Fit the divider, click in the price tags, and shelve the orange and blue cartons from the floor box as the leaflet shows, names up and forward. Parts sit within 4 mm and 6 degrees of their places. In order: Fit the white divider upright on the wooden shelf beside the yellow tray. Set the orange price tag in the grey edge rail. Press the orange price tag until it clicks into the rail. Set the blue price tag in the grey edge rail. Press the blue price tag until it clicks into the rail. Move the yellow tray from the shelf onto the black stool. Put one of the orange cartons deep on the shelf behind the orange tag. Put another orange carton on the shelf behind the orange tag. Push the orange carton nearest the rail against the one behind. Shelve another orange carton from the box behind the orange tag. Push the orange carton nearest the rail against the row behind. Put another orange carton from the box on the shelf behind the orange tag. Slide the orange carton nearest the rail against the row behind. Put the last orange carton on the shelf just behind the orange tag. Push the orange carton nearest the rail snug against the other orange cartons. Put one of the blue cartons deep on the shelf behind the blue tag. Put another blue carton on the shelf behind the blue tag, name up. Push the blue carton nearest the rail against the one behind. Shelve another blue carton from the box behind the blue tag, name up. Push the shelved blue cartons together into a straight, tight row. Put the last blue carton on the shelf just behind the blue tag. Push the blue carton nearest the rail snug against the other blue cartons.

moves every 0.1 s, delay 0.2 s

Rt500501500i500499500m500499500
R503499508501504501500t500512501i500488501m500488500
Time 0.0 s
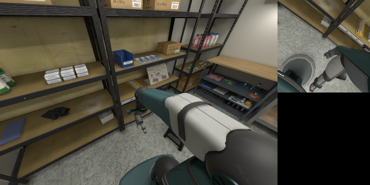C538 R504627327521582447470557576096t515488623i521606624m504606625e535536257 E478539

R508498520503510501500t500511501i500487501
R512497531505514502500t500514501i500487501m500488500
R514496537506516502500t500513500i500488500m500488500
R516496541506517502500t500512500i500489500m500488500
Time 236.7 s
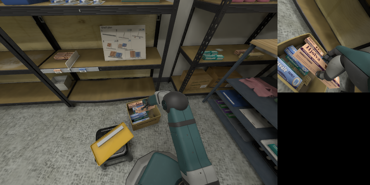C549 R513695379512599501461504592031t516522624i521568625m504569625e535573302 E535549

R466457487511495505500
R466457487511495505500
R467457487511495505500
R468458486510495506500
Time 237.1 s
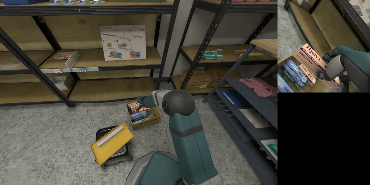C549 R500679375505598517455488588031t516522624i521568625m504569625e531560292 E535549

R468458485510495506500
R468458484510495506500
R469458483510495507500
R470458483510495507500
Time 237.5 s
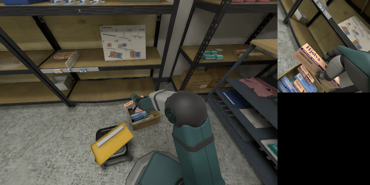C549 R487661369495595532450470581031t516522624i521568625m504569625e530551280 E535549

R470458482510494507500
R471458480510494507500
R472458479510494508500
R472458479510494508500
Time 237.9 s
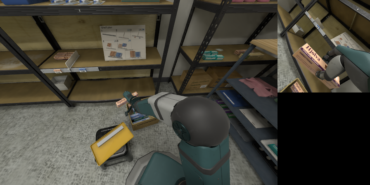C549 R474643362483588545448453571031t516522624i521568625m504569625e530543269 E535549

R472459479509494508500
R472459478509494509500
R473459478509494509500
R472459478508494509500
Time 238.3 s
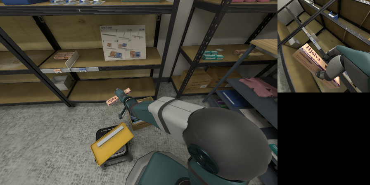C549 R462624354468577555449437559031t516522624i521568625m504569625e532539259 E535549

R472459479508494509500
R473460479508494509500
R477465482507495508500
R482473486505496506500
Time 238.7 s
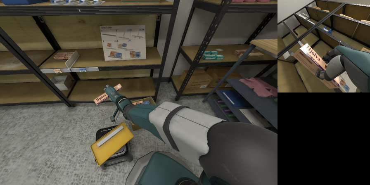C549 R450607345454565560453425546031t516522624i521568625m504569625e534536252 E535549

R490485492503498504500
R496495497
R499500499
R500500499500500500500
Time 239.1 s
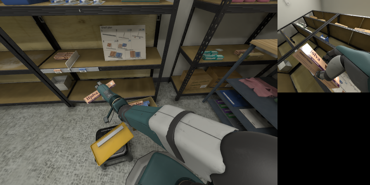C549 R445599341448559561456420540031t516522624i521567625m504569625e534535250 E535549

hold
hold
B499500499
B497500496
B493500492
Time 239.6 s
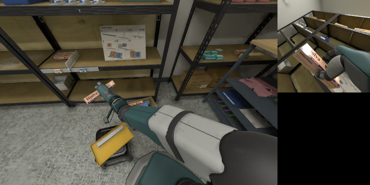C549 R445599341448559561456420540031t516522624i521567625m504569625e534535250 E535549

B488500488
B484500484
B480500480
B477500476
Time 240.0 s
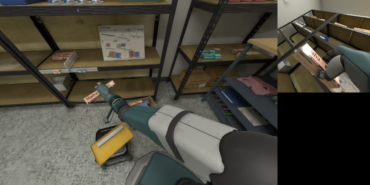C549 R445599341448559561456420540031t516522624i521567625m504569625e534535250 E535549

R500499500 B473501472
B469501468
B465501466
B462501463
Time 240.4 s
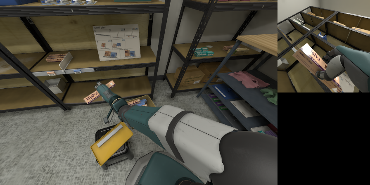C549 R445599341448559561456420541031t516522624i521567625m504569625e533535249 E535549

R501499500 B459502459
B455502455
B452502453
B449502450
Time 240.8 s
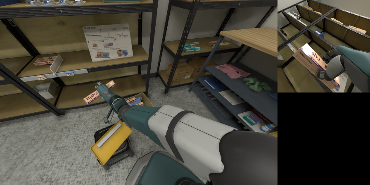C549 R445599341448559561456420541031t516522624i521567625m504569625e534535250 E535549

B446503446
B443503443
R501500501 B440503441
B438504439
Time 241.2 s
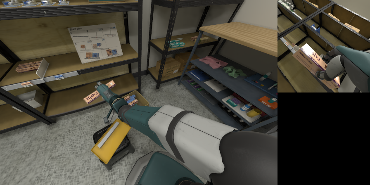C549 R445599341448559561456420541031t516522624i521567625m504569625e533535248 E535549

B436504435
B434504435
B432505434
B430505431
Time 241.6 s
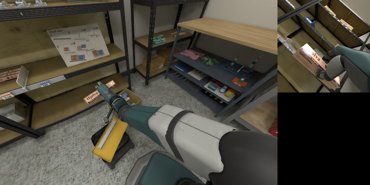C549 R445599342448559561456420541031t516522624i521567625m504569625e533535247 E535549

R501499500 B429505430
B427505429
B426505427
B425506426
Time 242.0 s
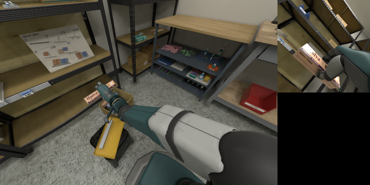C549 R445599342448559561456420541031t516522624i521567625m504569625e534535250 E535549

B425506425
B424506426
B423506426
B423506425
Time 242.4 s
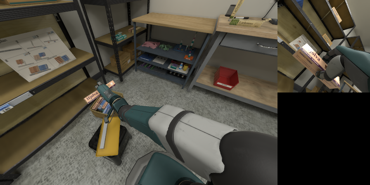C549 R445599342448559561456420541031t516522624i521567625m504569625e533535247 E535549

B424506426
B424506426
B425506426
B425506427
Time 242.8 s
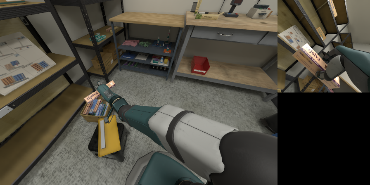C549 R445599342448559561456420541031t516522624i521567625m504569625e533535247 E535549

B426506429
B427505430
B429505432
B430505433
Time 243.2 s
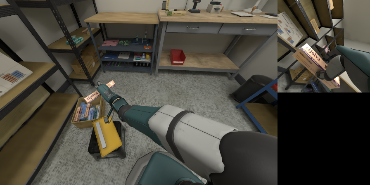C549 R445599342448559561456420541031t516522624i521567625m504569625e533535247 E535549

B432505435
B433505437
B436504440
B438504443
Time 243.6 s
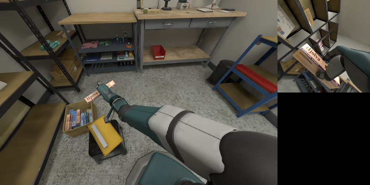C549 R445599342448559561456420541031t516522624i521567625m504569625e534535250 E535549

B441503445
B443503448
R500500500 B446503450
B449503452
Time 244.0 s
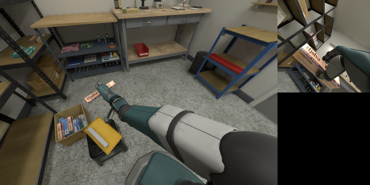C549 R445599342448559561456420541031t516522624i521567625m504569625e533535248 E535549

B452502456
R500499500 B455502460
B458501462
B461501465
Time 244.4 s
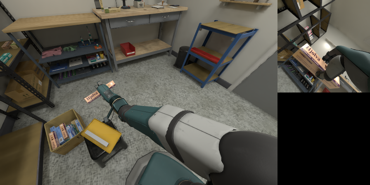C549 R445599342448559561456420541031t516522624i521567625m504569625e533535248 E535549

B465501469
B468501471
B472500476
R500499499 B476500479
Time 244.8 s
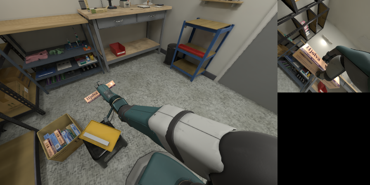C549 R445599342448559561456420541031t516522624i521567625m504569625e534535249 E535549

B480500482
B484500484
B487500488
R500500500 B491500490
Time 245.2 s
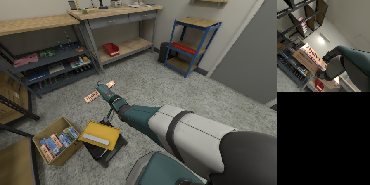C549 R445599341448559561456420541031t516522624i521567625m504569625e534535249 E535549

B495500493
B499500498
B500500504
B500500511
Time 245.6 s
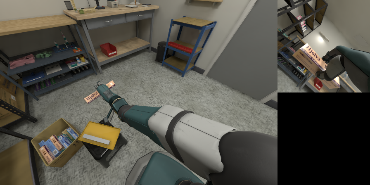C549 R445599341448559561456420540031t516522624i521567625m504569625e534535250 E535549

R500499499 B500500519
B500500527
R499499499 B500500535
B500500542
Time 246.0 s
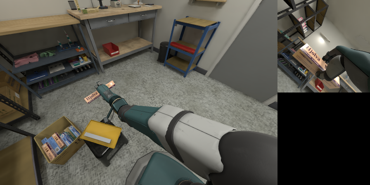C549 R444599341448559561456420540031t516522624i521567625m504569625e534535250 E535549

B500500548
B500500553
B500500559
R500499499 B500500564
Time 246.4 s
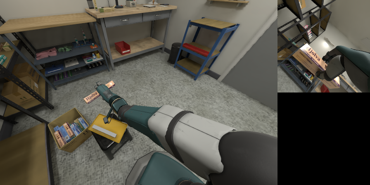C549 R444599341448559561456420540031t516522624i521567625m504569625e533535250 E535549

B500500569
R500499499500500500500 B500500573
B500500576
B499500579
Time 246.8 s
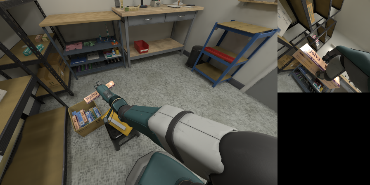C549 R444599341448559561456420540031t516522624i521567625m504569625e533535250 E535549

B499500582
B500500584
B500500585
B500500585
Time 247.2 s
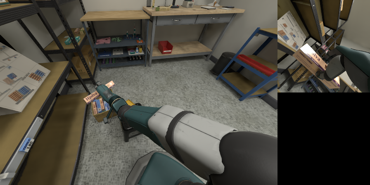C549 R444599341448559561456420540031t516522624i521567625m504569625e533535250 E535549

R499500499 B499500586
B499500584
R500499499 B500500583
B500500581
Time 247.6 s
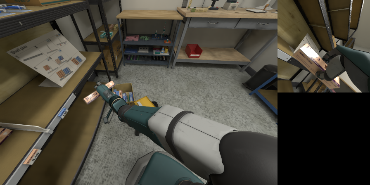C549 R444599341447560561456420540031t516522624i521567625m504569625e534535250 E535549

B500500578
B499500574
B500500570
B500500565
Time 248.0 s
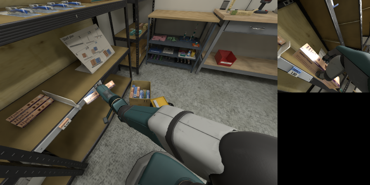C549 R444599341447559561456420540031t516522624i521567625m504569625e534535250 E535549

B500500561
R500499500 B499500556
B500500550
B500500543
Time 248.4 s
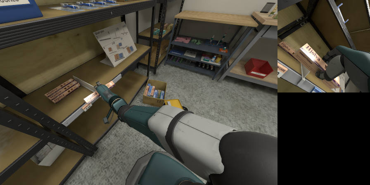C549 R444599341448559561456420540031t516522624i521567625m504569625e534535250 E535549

R501500500 B500500536
B499500530
R501499500 B500500523
B500500516
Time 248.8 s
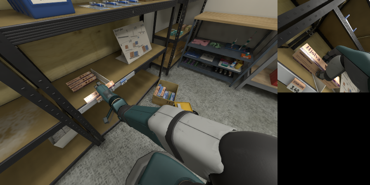C549 R444599341448559561456420540031t516522624i521567625m504569625e534535250 E535549

R501499501 B500500508
hold
hold
hold
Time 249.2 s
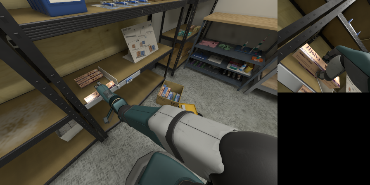C549 R444599341448559561456420541031t516522624i521567625m504569625e534535250 E535549

R492503512500500500500
R484506526500501500500
R477509537
R475509542501502500500
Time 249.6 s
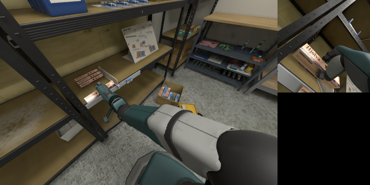C549 R441601347448560561456420541031t516522624i521567625m504569625e530537254 E535549

R473510545
R473510544500501500500
R474510540500501500500
R476511536
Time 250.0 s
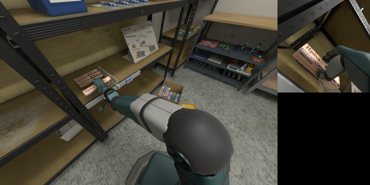C549 R431605363450560562457420542031t516522624i521567625m504569625e519547268 E535549

R478511529501500500500
R481512522
R488512513
R494511506t500511498i499494498m501496499
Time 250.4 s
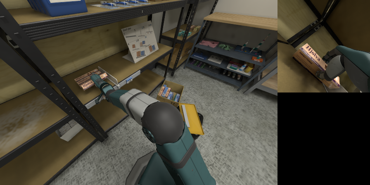C549 R420611378451560563456421542031t516522624i521567625m504569625e511558278 E535549

R498505502t500504500i500498500m500499500
Rt500499500i500501500m500501500
Rt500497500i500503500m500503500
Rt500495500i500505500m500505500
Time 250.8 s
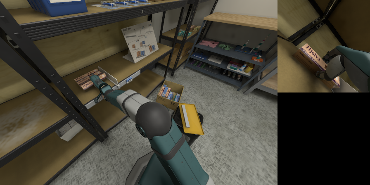C549 R418614380451560563457420542033t515521625i521568626m504569626e510561280 E535549

Rt500492500i500511500m500509500
Rt500494500i500508500
Rt500496500
Rm500501500
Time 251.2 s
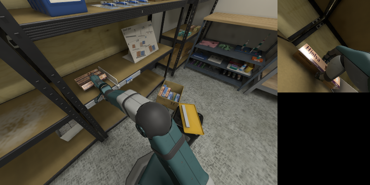C549 R418614380451560563457420542047t515514625i521576626m504576626e510561280 E535549

hold
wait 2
R501499499
R504499497t500500499
R506499494
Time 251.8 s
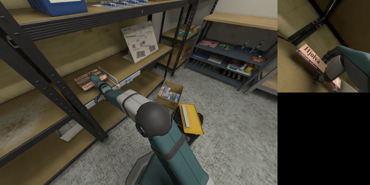C549 R418614380451560563457420542051t515512625i521578625m504579626e510561279 E535549

R508499493t500501500
R508499492
R508498493500500500500t500502501
R508498493t500502500
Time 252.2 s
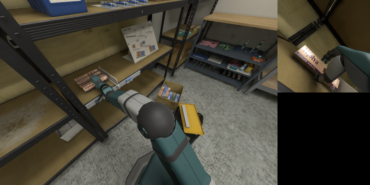C549 R421614377451560563457420542052t515512624i521578625m504579626e511558278 E535549

R508496493t500503500
R507493494
R505492496498500498500
R503491498496500497500
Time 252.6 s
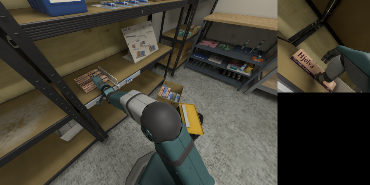C549 R425611374451560563457420542049t515515624i521578625m504579626e514555275 E535549

R500491500493500494500
R497492503489500490500
R496492505487500488500
R496492505486500488500
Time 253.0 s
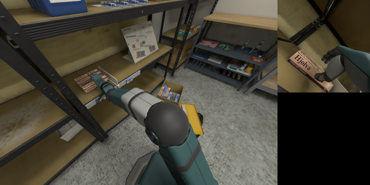C549 R424609374458573555448432552049t515515624i521579625m504579626e516552273 E535549

R497492505488500490500
R497494504490500491500
R499497502494500494500
R500499500497500498500
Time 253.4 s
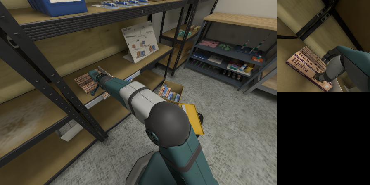C549 R424606376470586542440449561048t515515624i521579625m504579626e515552274 E535549

hold
hold
hold
R497505502
R494511505499500499500
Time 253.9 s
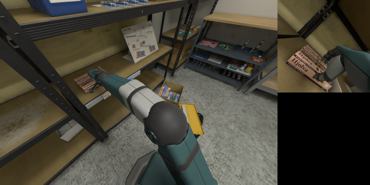C549 R424606375471587540439450562048t515515624i521579625m504579626e515553274 E535549

R492514506498500498500
R493513506
R491508507
R489503509500500500500
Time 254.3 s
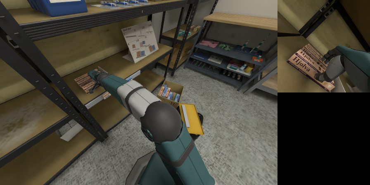C549 R421611377472588539438453563048t515515624i521579625m504579626e512557277 E535549

R488501510
R489500510
R493500506
hold
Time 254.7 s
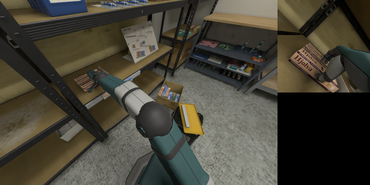C549 R417612381472588538438453563049t515515624i521579625m504579626e508563281 E535549

hold
Rt500501500
hold
hold
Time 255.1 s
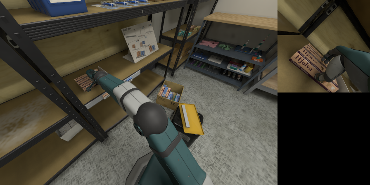C549 R416612382472588538438453563049t515515624i521579625m504579626e508563281 E535549

R510493491
R522487481t500495500i500505500m500505500
R532483473
R538488471500501499500
R543492470500502499500
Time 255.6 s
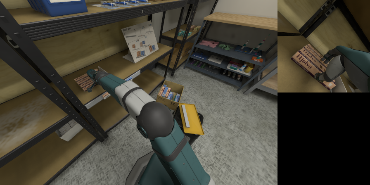C549 R423608375472588539439452563055t515512624i521582626m504582626e514553274 E535549

R546496469499503500500
R547499469499503500500
R548500470499503499500
R548501471499503499500
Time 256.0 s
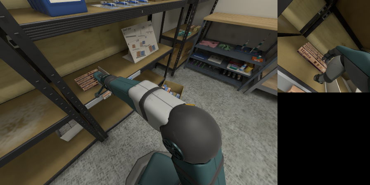C549 R442606362473587540441452565058t515510624i521583625m504583626e528540261 E535549

R549500473499504499500
R551500480499505499500
R550500491499507499500
R539500515500508500500
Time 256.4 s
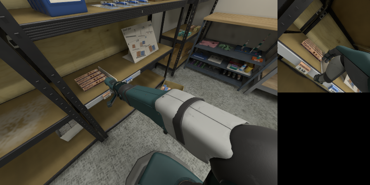C549 R463606351476588541445453568058t515510624i521583625m504583626e540533248 E535549

R524500538500508500500
R509501552499506499500
R499500555500505499500
R493500557500504500500
